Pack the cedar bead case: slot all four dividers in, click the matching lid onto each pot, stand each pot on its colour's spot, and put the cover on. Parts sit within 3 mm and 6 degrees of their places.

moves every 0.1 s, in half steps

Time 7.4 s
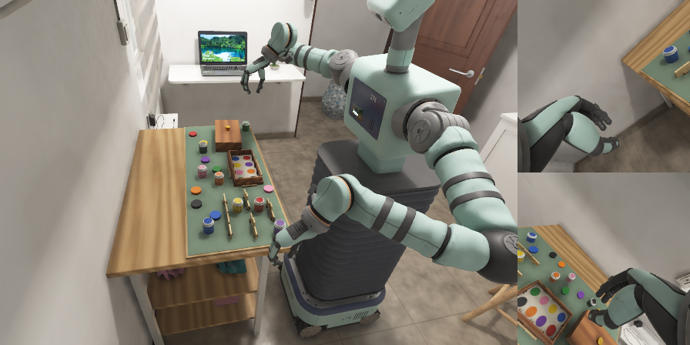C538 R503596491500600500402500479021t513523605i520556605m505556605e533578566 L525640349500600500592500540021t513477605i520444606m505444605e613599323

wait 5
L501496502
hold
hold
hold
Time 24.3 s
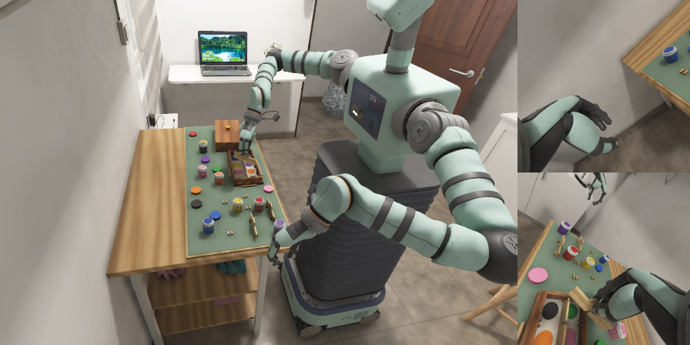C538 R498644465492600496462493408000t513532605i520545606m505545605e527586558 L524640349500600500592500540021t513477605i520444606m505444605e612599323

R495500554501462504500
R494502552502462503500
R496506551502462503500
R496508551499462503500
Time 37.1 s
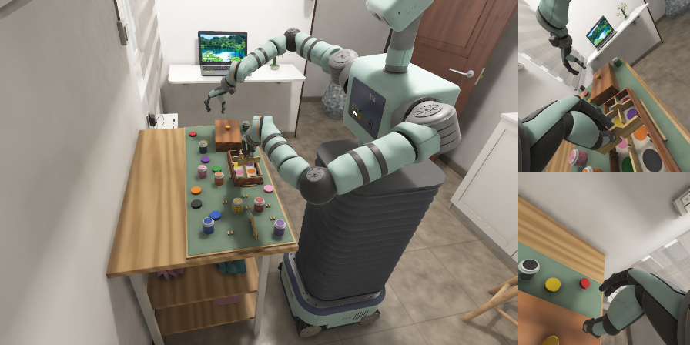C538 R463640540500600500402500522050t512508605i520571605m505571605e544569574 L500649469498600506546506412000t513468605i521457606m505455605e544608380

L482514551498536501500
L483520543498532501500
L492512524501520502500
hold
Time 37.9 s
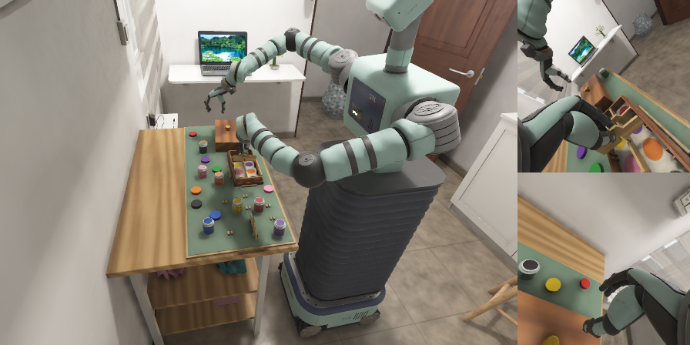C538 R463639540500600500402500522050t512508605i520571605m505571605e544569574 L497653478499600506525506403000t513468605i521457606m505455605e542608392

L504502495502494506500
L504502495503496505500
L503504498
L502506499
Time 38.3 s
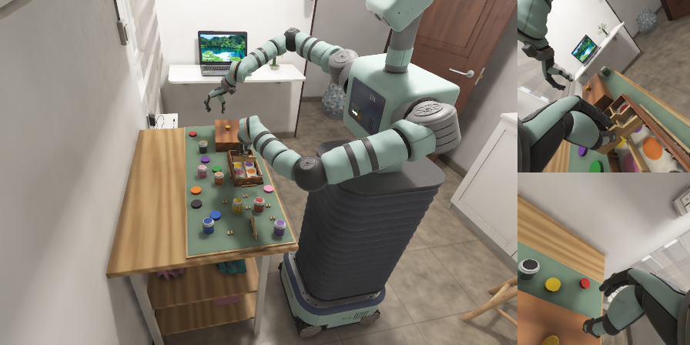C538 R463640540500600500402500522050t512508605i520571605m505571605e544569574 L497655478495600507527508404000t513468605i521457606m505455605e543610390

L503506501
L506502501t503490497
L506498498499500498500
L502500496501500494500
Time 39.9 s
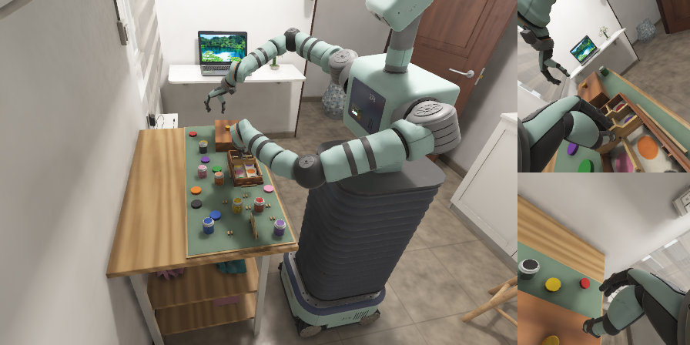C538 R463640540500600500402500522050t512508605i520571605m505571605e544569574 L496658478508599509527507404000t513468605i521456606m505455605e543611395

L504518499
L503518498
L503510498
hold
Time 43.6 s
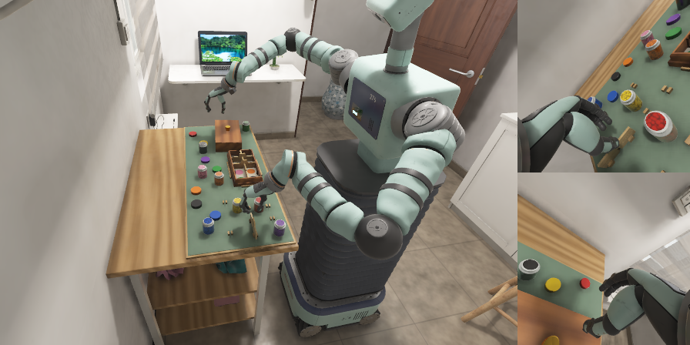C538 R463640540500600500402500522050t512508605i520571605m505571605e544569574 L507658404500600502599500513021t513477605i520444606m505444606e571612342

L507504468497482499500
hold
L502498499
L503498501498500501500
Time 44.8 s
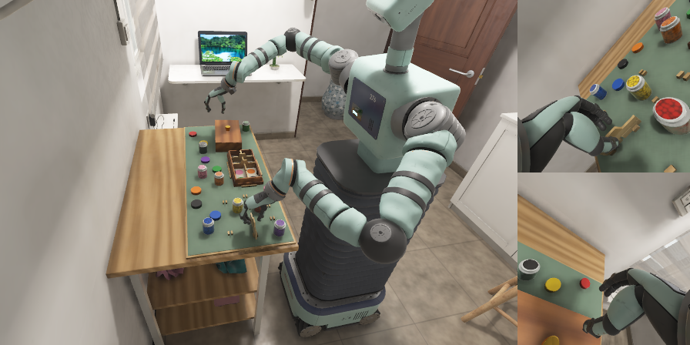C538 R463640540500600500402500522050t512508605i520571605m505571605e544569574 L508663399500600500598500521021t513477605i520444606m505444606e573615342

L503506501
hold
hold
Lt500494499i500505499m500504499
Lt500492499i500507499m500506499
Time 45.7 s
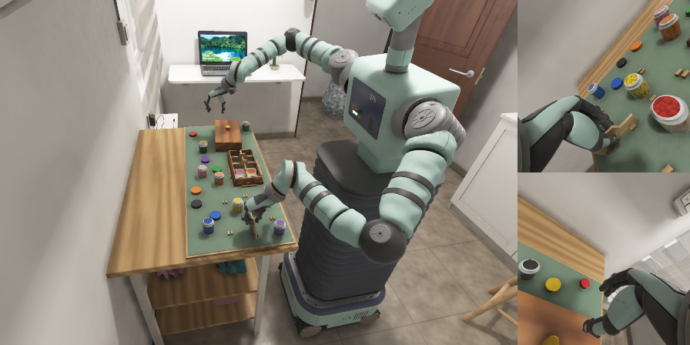C538 R463640540500600500402500522050t512508605i520571605m505571605e544569574 L508664400500600500598500521005t513469604i520452605m505451605e573616343

Lt500496500i500505500m500504500
Li500505500m500504500
Lt500501500i499500500m500504500
Lt500496499i499502499m500501500
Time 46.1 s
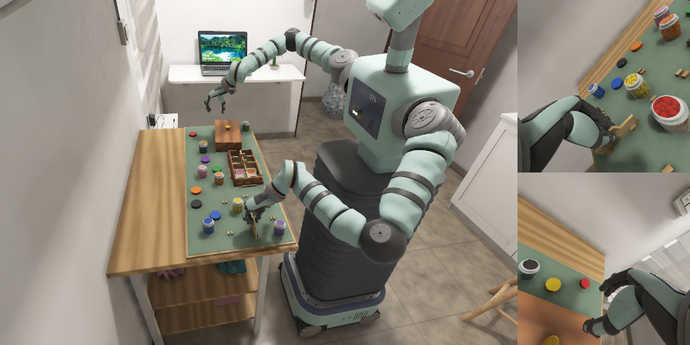C538 R463640540500600500402500522050t512508605i520571605m505571605e544569574 L508664400500600500598500521001t513469605i521455606m505455605e573616343

Lt501491497i499503498m500501498
hold
L502494499t500491497i499505498m500503498
L503472501501508502500i499505499
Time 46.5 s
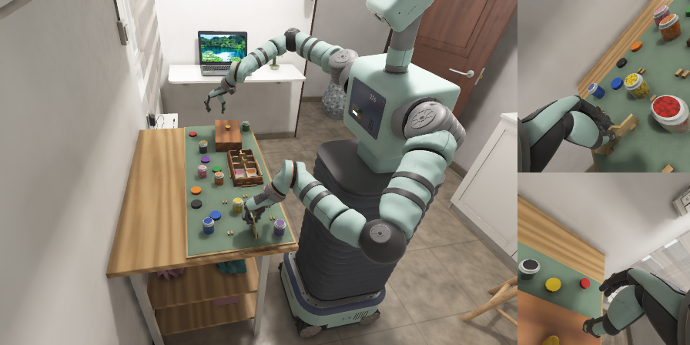C538 R463640540500600500402500522050t512508605i520571605m505571605e544569574 L508664400500600500598500521000t513467604i520454605m505454605e573616343

L502450503501516502500t500493498
L501442516498526501500e487462487
L499446530497534502500e480462492
L497458546499538503500
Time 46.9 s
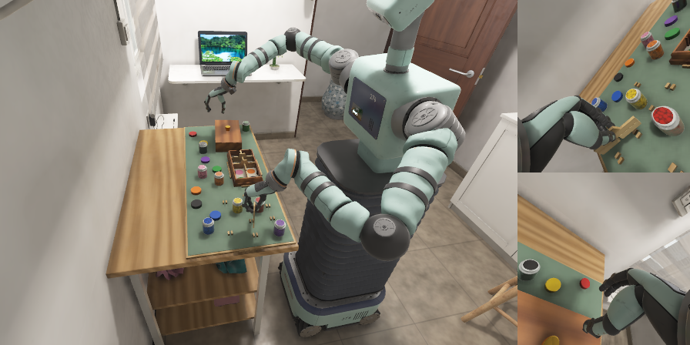C538 R463639540500600500402500522050t512508605i520571605m505571605e544569574 L507653403498600499600502503000t513467605i520455606m505454605e571608340

L497470556499538503500
L496480561499538503500
L495488564499538503500
L495494564499538503500
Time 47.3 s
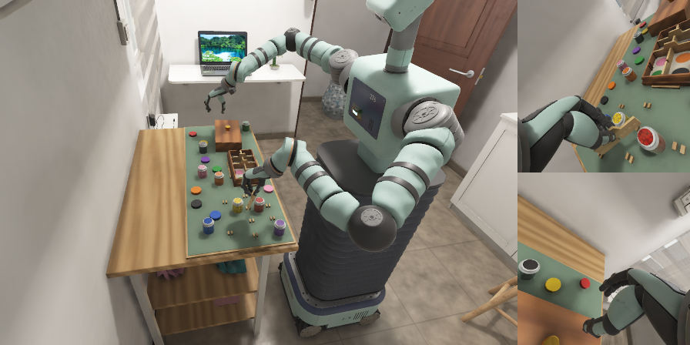C538 R463640540500600500402500522050t512508605i520571605m505571605e544569574 L506649417496600499596503474000t513467605i520455606m505454605e565607344

L495496564499538503500
L495496564501538504500
L497498563501538504500t501492497
L497498563499538503500
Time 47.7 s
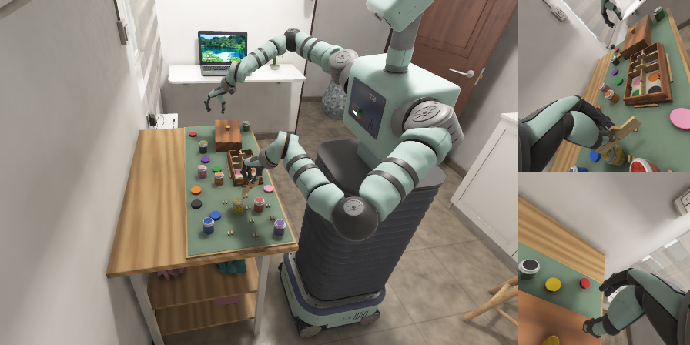C538 R463640540500600500402500522050t512508605i520571605m505571605e544569574 L504649431493600499584505447000t513467605i520455606m505454605e558608351

L495496564499538503500
L495496564501538504500
L497498563501538504500
L497500563499538503500
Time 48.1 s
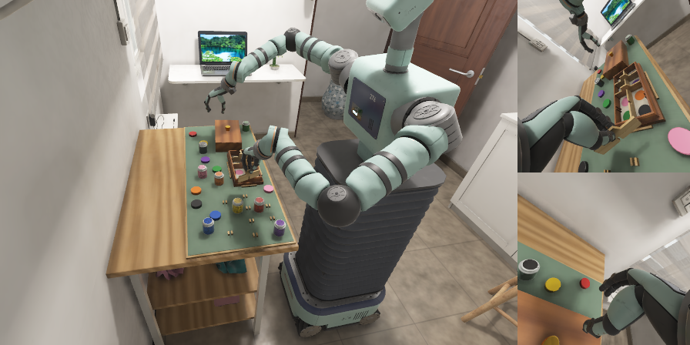C538 R463640540500600500402500522050t512508605i520571605m505571605e544569574 L503649446491600501565506424000t513467604i521455606m505454605e552607360

L496500561498538504500
L494502562499536506500
L496506561499536503500
L497514556499536503500
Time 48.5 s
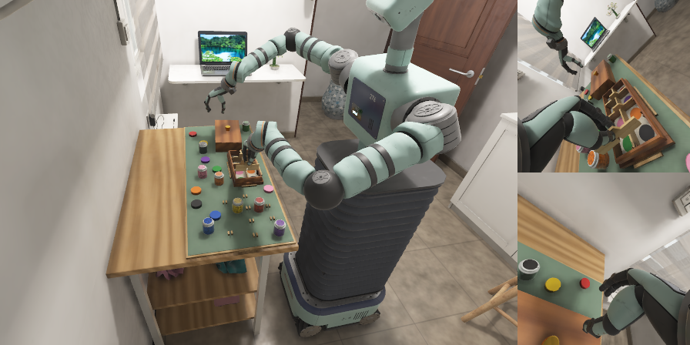C538 R463640540500600500402500522050t512508605i520571605m505571605e544569574 L501650460489599502541506409000t513467604i521455606m505454605e545605371

L497518546501534504500
L500512524499520503500
L502502506
hold
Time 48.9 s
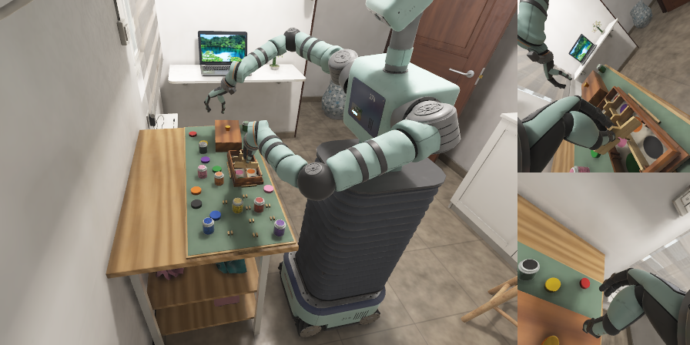C538 R463640540500600500402500522050t512508605i520571605m505571605e544569574 L500653467488599503526506404000t513467604i521455606m505454605e543606378

L503496498501500502500
Lt502492498
L503496498502500499500
L503498498502496496500
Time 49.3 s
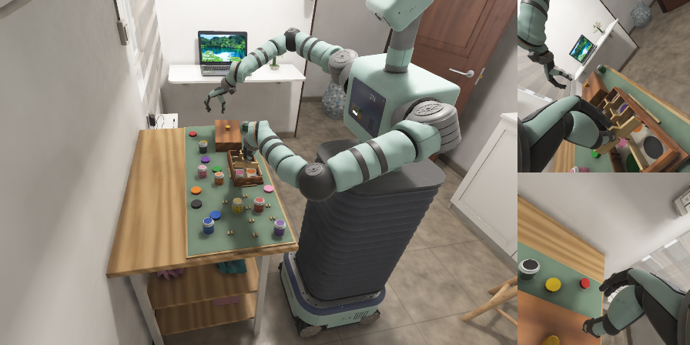C538 R463640540500600500402500522050t512508605i520571605m505571605e544569574 L501653467488599504526507404000t513467605i521455606m505454605e544606377

L503502498504494495500
L503504498502496496500
L503504498
L502506499
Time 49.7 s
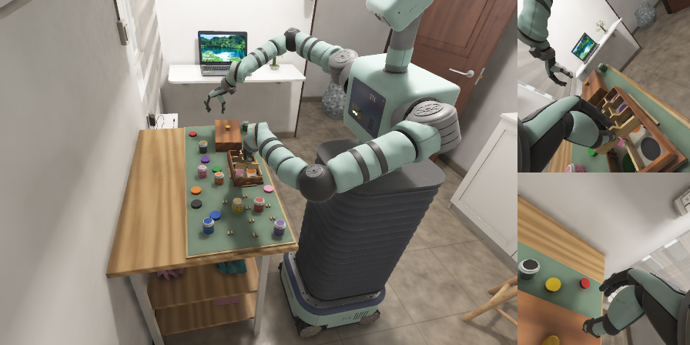C538 R463640540500600500402500522050t512508605i520571605m505571605e544569574 L501655467491599505529507404000t513467605i521455606m505454605e544607377

L502506499
L504504499
L507500500
L503498498501500494500
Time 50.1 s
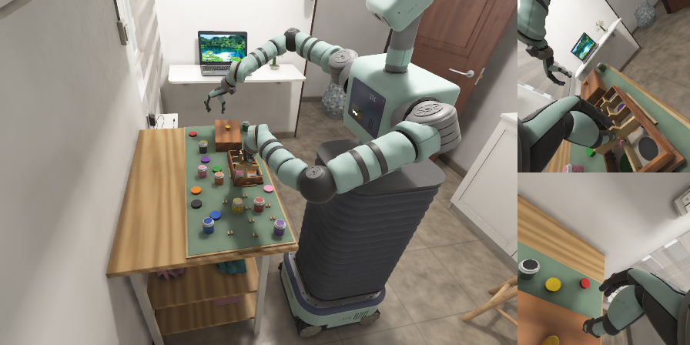C538 R463640540500600500402500522050t512508605i520571605m505571605e544569574 L501656467491599505529507404000t513467605i521455606m505454605e544608377

L498500497504500488500
L496502498504500485500
L496502498504500488500
L499500498503500493500
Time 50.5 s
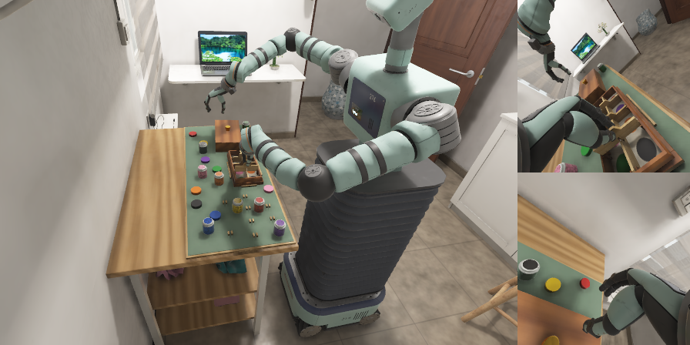C538 R463640540500600500402500522050t512508605i520571605m505571605e544569574 L500657467500600507529507405000t513467605i521455606m505454605e544608379

hold
hold
hold
hold
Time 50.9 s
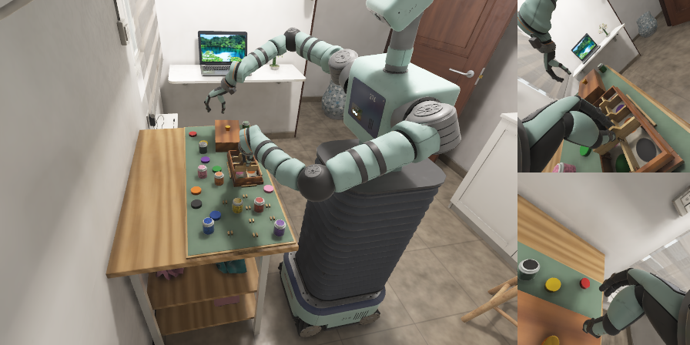C538 R463640540500600500402500522050t512508605i520571605m505571605e544569574 L500657466502600508529507405000t513467605i521455606m505454605e544608379

L501498497501500497500t502489495i498506497m499505498
L499500498501500494500t502488495i498507497
L501506497t502488495
L501514497m500505498
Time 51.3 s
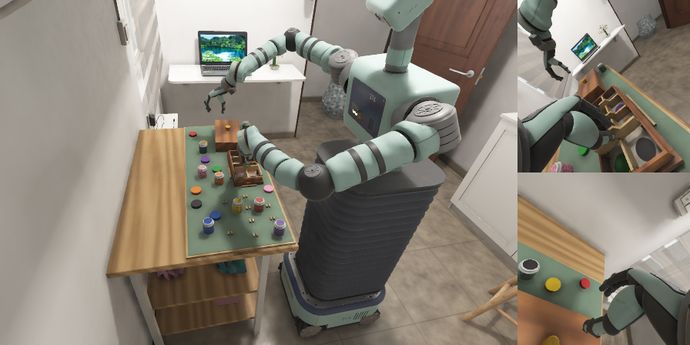C538 R463640540500600500402500522050t512508605i520571605m505571605e544569574 L500658466504600508529506405000t513467604i520455605m505454605e544608380

L503520498
L504520499500500500500
L504510499
hold
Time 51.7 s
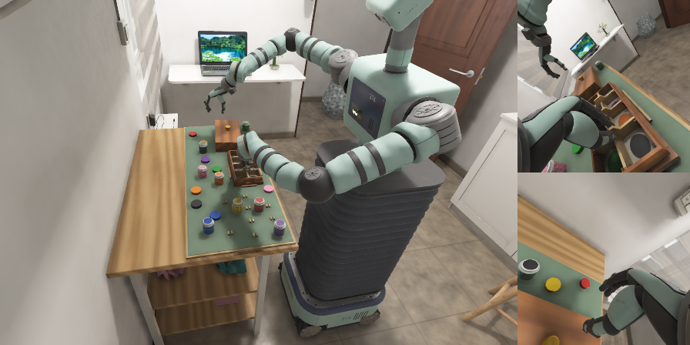C538 R463640540500600500402500522050t512508605i520571605m505571605e544569574 L500662466504600508529507405000t513467604i520455605m505454605e545611381

hold
L502496499t502491497i499505498m500504498
Lt501497499i499502499m500501499
L502494499t500501500i500499500m500499500
Lt500501500i500499500m500499500
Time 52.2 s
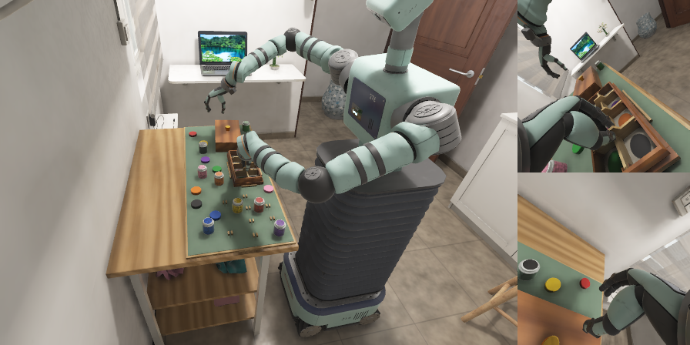C538 R463640540500600500402500522050t512508605i520571605m505571605e544569574 L500662466504600508529506405001t513468604i520455606m505453605e545611381

Lt500502500i500498500m500498500
Lt500502500i500497500m500497500
L503496498t500505500i500493500m500494500
L503492498t500511500i500488500m500489500
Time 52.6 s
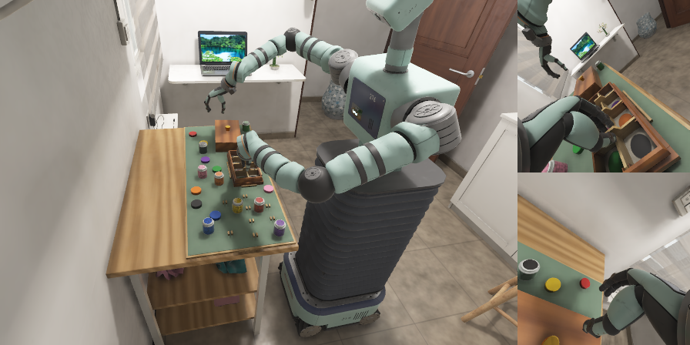C538 R463640540500600500402500522050t512508605i520571605m505571605e544569574 L500662466504600508529506405008t513471604i521451606m505450605e545611381

L503478498t500516500i500485500m500486500
L500468493500498500500t500518500i500483500m500483500
L488476465500490500500i499487500
L476488432497480499500
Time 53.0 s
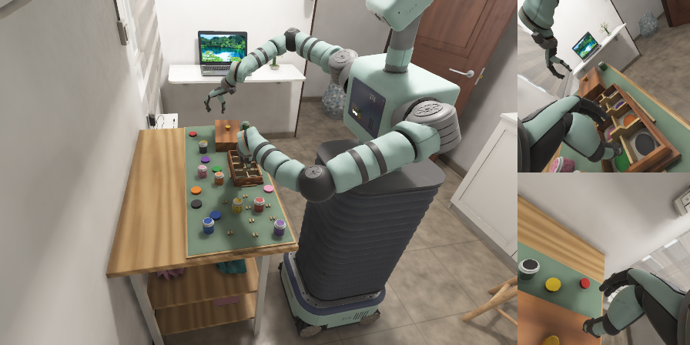C538 R463640540500600500402500522050t512508605i520571605m505571605e544569574 L498658463504600508533506406044t513489605i520432606m505432605e545608377

L468496413496474501500
L465498405496472501500i500499500
L463498402496472501500t500501500
L462498405496472501500
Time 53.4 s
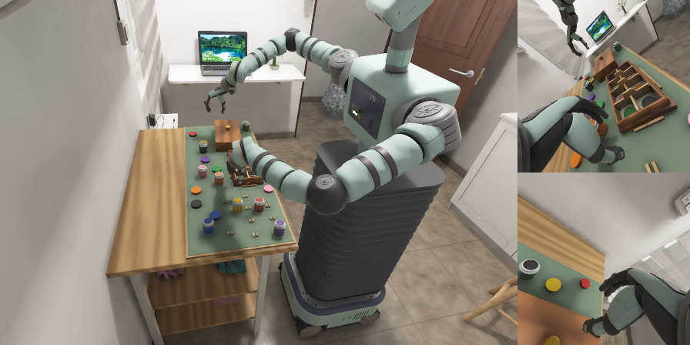C538 R463640540500600500402500522050t512508605i520571605m505571605e544569574 L490658443502600506551504414050t513492604i520429606m505429605e548606366

L462498405496470501500
L464498404494470502500
L464504404494472502500e513486469
L464514408496472501500
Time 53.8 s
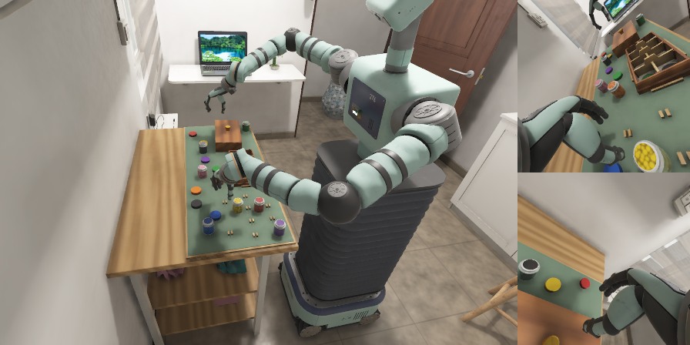C538 R463640540500600500402500522050t512508605i520571605m505571605e544569574 L481658422501600502569501428050t513492604i520429606m505429605e552603357

L474528430496474501500
L485538457497480502500
L494526477498490501500
L500506493498496501500
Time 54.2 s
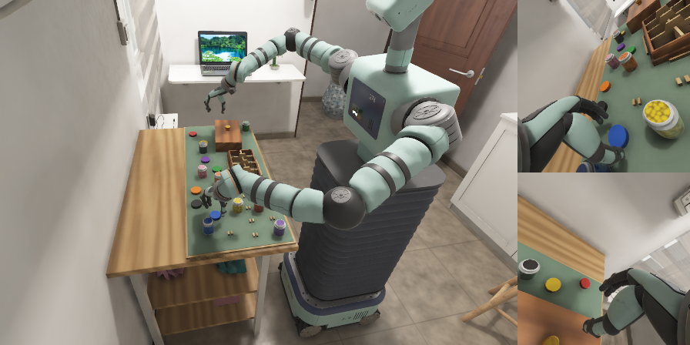C538 R463640540500600500402500522050t512508605i520571605m505571605e544569574 L476665411501600501579500439050t513492604i520429606m505429605e554605356

L503498501
hold
hold
hold
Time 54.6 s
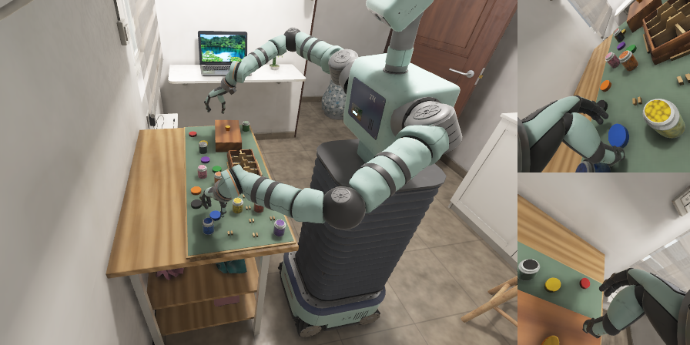C538 R463640540500600500402500522050t512508605i520571605m505571605e544569574 L476665411500600500579500439050t513492604i520429606m505429605e554605356

L502510499t500495500i500504500m500505500
L503524501
L504524499t500495500i500504500m500505500
L503516498t500496500i500505500m500505500
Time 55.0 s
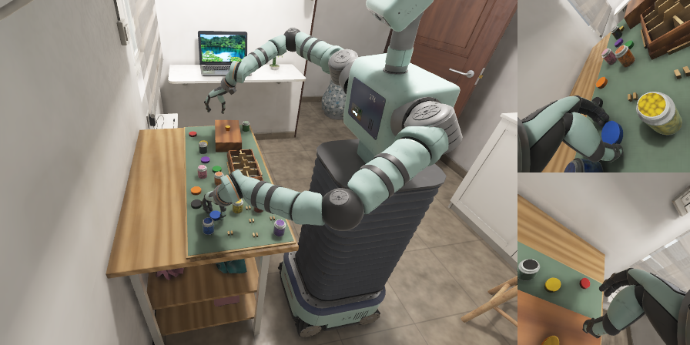C538 R463640540500600500402500522050t512508605i520571605m505571605e544569574 L476670411500600500579500439041t513487604i520433606m505435605e554608357

Lt500496500i500505500m500505500
Lt500496500i500506500m500505500
Lt500496500i500506500m500505500
Lt500501500i500506500m501500500
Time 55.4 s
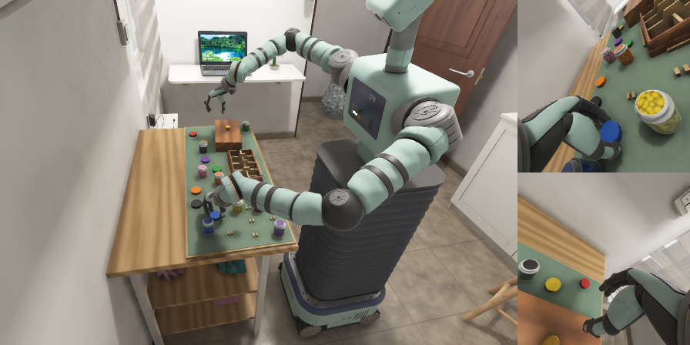C538 R463640540500600500402500522050t512508605i520571605m505571605e544569574 L476671411500600500579500439033t513485605i520439606m505439605e554608357

Lt500494499i500504499m500503499
Lt501481495i499508497m499508497
L502494499t503469490i498513496m499514495
L502478499500498500500t503468489i498515496m499514495
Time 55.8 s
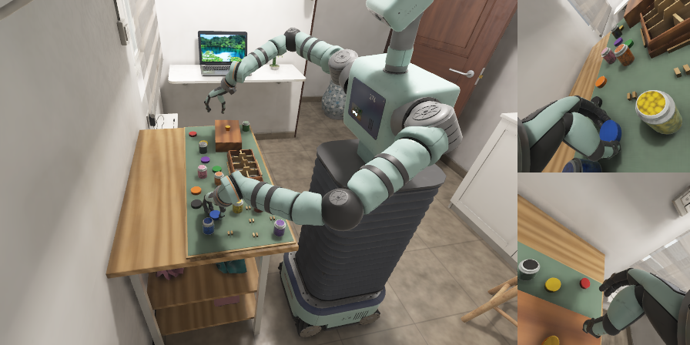C538 R463640540500600500402500522050t512508605i520571605m505571605e544569574 L476670411500600500579500439029t513482604i520440605m505440605e554608357

L503460498500494500500t503469489i498517495m500515494
L503440493500490500500
L500430483500488500500
L492448457500486500500
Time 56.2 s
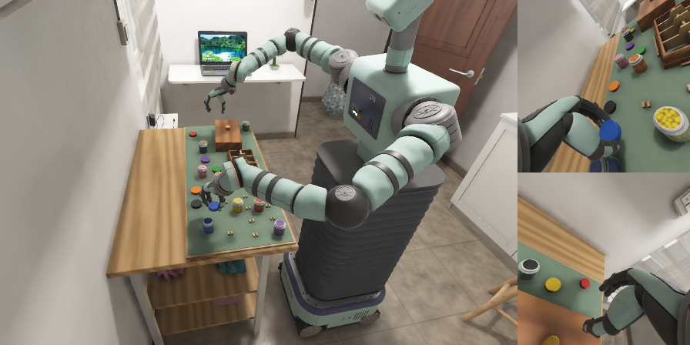C538 R463640540500600500402500522050t512508605i520571605m505571605e544569574 L476658408500600500584500446029t513482604i520441605m505440605e554602353

L488476436502486499500
L489496437502488499500
L492506450500490500500
L497504471
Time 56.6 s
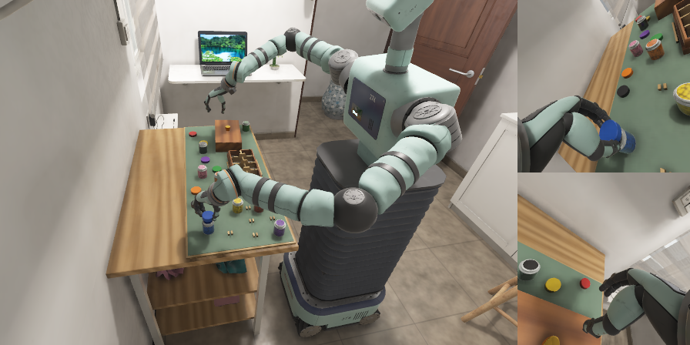C538 R463640540500600500402500522050t512508605i520571605m505571605e544569574 L473658396500600500588500453029t513482604i520441605m505440605e556600350

hold
hold
hold
hold
L502506499503500501500
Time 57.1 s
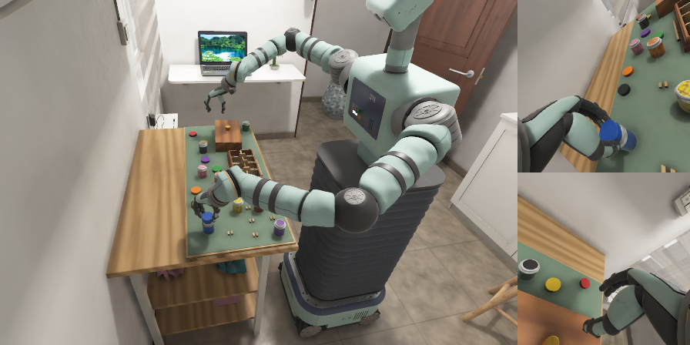C538 R463640540500600500402500522050t512508605i520571605m505571605e544569574 L473657396500600500588500453029t513482604i520441605m505440605e556600349

L502514499
L503514501503500501500
L503510501
L503510501
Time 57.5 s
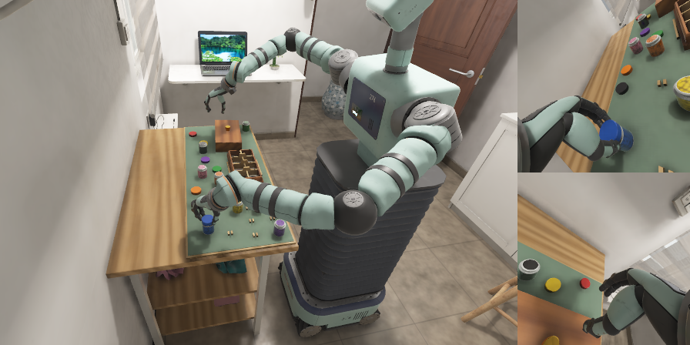C538 R463640540500600500402500522050t512508605i520571605m505571605e544569574 L473661396500600502588501453029t513482604i520441605m505440605e557603350

L504510499
L503510498
L503514498
L503514498
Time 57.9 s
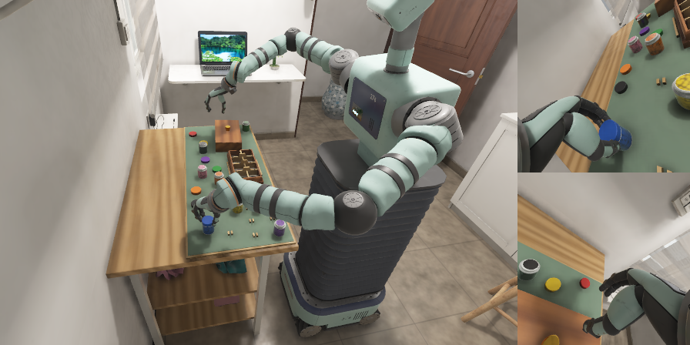C538 R463639540500600500402500522050t512508605i520571605m505571605e544569574 L473662396500600502588501453029t513482604i520441605m505441604e557603350

L502512499
hold
L503512498499500498500
hold
R496496498 Lt503476493i498512497m500511497
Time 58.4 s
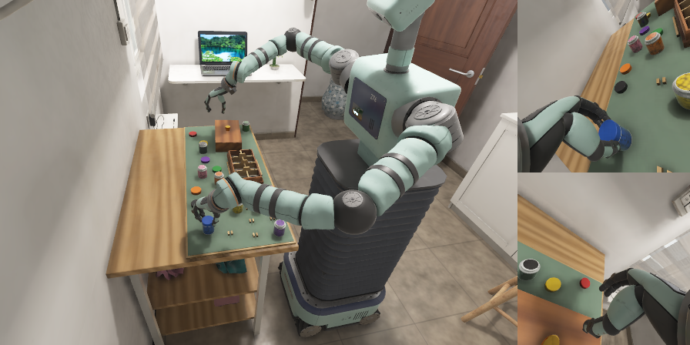C538 R463640540500600500402500522050t512508605i520571605m505571605e544570574 L473662396500600502588501453029t512483604i520441605m505441604e557603351

R471496500 L503508498t501491498i499504499m500504499
R442496501500498500500 L503506498t500501500i500499500m500499500
R421498501501494502500 L503504498t500501500i500499500m500499500
R411504500501494502500 L503500498t500501500i500498500m500498500
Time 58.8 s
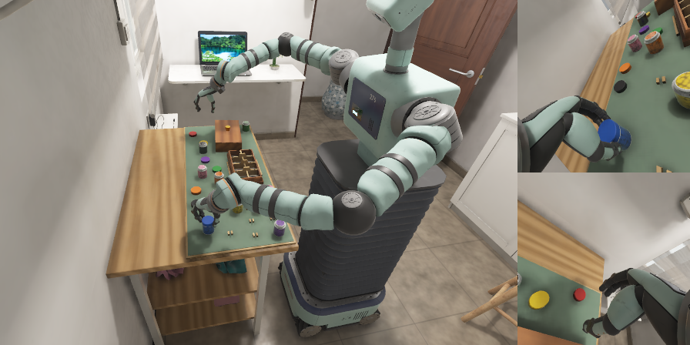C538 R449640541501600500402501519050t512508605i520571605m505571605e537573570 L473663396501600502588500453033t512485604i520439605m505439604e557604351

R417526503501496502500 L504492499t500501500i500498500m500498500
R432552503501494502500e448550441 L504488499t500505500i500494500m500494500
R455574502499494503500e458554446 L504490499t500508500i500491500m500491501
R474584501501496504500 L504490499t500506500
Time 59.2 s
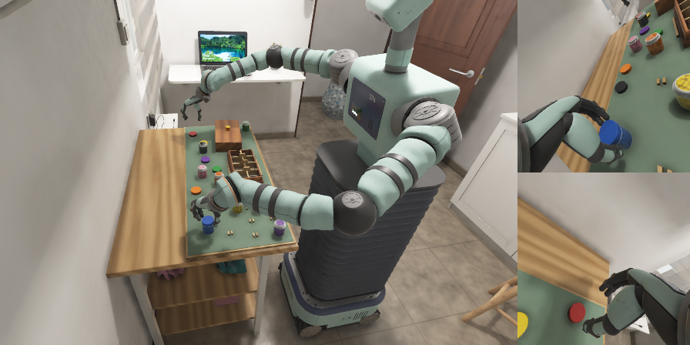C538 R435654541501600499401501516050t512508605i520571605m505571605e527583558 L473662396501600502588500453046t512491604i520432605m505432605e557603350

R488578501502496503500 L503478501
R497564499502496503500 L503464498500498500500m500499500
R502536499 L512444489500488500500
L522428475500476500500e514454467
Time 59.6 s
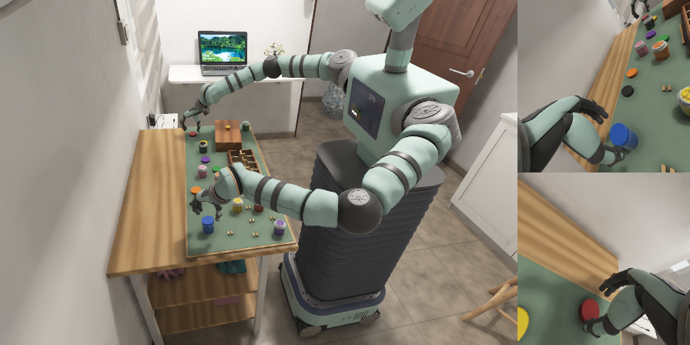C538 R434665541500600500401500514050t512508605i520571605m505571605e524592553 L474652394500600501591500459050t512492604i520430605m505430605e558599347

R504496499 L538432457500470500500
L553444440502466499500
L561460430502464499500
L565472425499466498500
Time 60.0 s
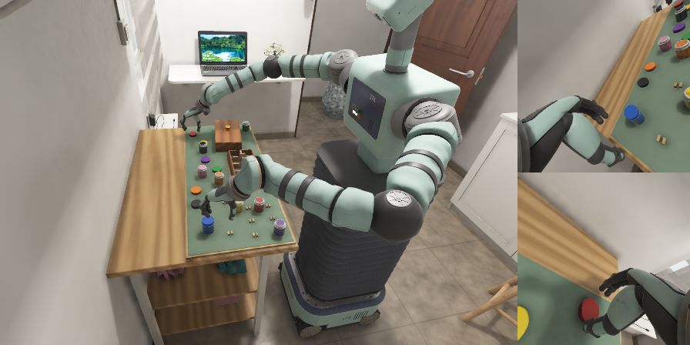C538 R434665541500600500401500514050t512508605i520571605m505571605e524593553 L485641381499600502599501484050t512492604i520430605m505430605e568589336

L567482421499466498500
L567488421501466497500
L568494422501466497500
L570496421499464498500
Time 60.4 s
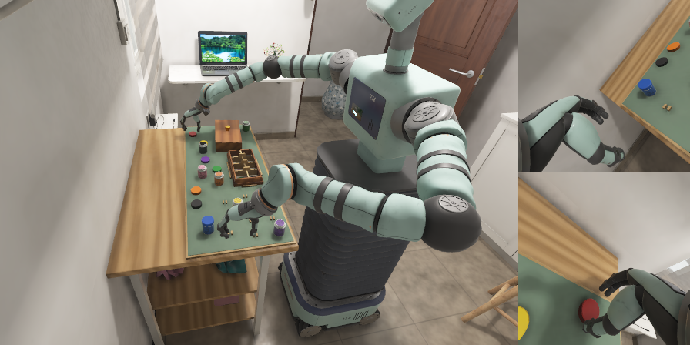C538 R434665541500600500401500514050t512508605i520571605m505571605e524593553 L500639364499600502599501510050t512492604i520430605m505430605e583583326

L569498420499464498500
L567500421499466498500
L567500421499466498500
L570498421499464498500
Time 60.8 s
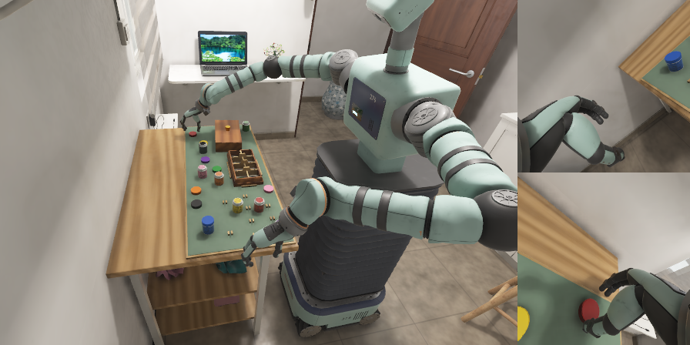C538 R434665541500600500401500514050t512508605i520571605m505571605e524593553 L514640346499600501593500536050t512492604i520430605m505430605e599576322

L568498422499464498500
L565498425499466498500
L558498432499470498500
L546498447499476498500
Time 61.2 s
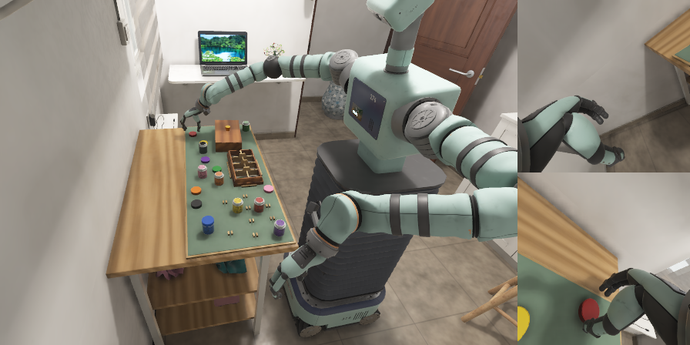C538 R434665541500600500401500514050t512508605i520571605m505571605e524593553 L527640330499600500582500557050t512492604i520430605m505430605e611567322

L527498472
L510498493500496500500
hold
hold
L502496499
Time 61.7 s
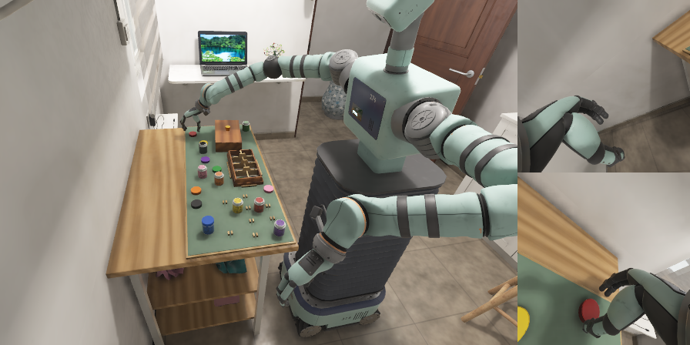C538 R434665541500600500401500514050t512508605i520571605m505571605e524593553 L529640328500600500580500561050t512492604i520430605m505430605e614565322

hold
hold
R504496502
hold
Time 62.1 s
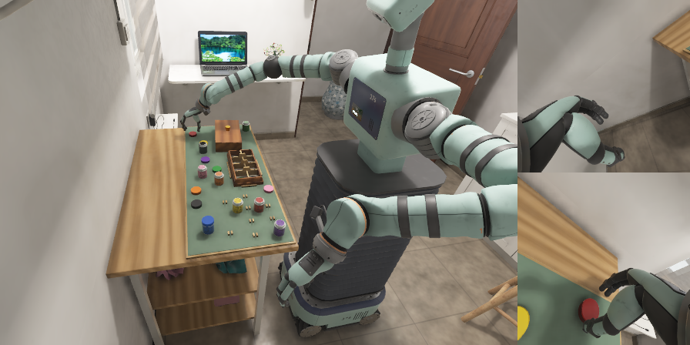C538 R434665541500600500401500514050t512508605i520571605m505571605e524593553 L529640328500600500580500561050t512492604i520430605m505430605e614565322

hold
hold
R506512501t500505500i500495500m500495500
R506526501499498498500
R506524501i500495500m500495500
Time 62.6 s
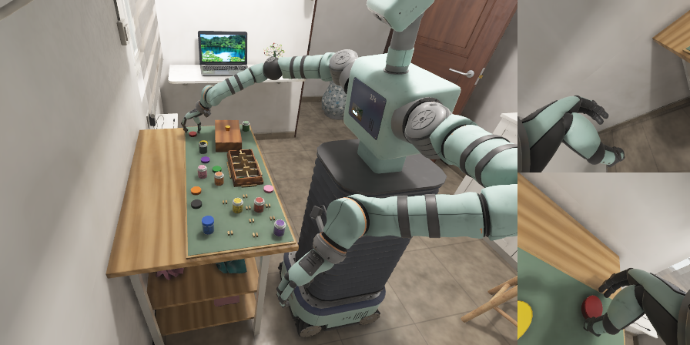C538 R434668541500600500401500513043t512511605i520567605m505568605e524595552 L529640328500600500580500561050t512492604i520430605m505430605e614565322

R503516501t500504500i500495500m500495500
Rt500504500i500495500m500495500
Rt500504500i500495500m500496500
Rt500505500i500495500m500495500
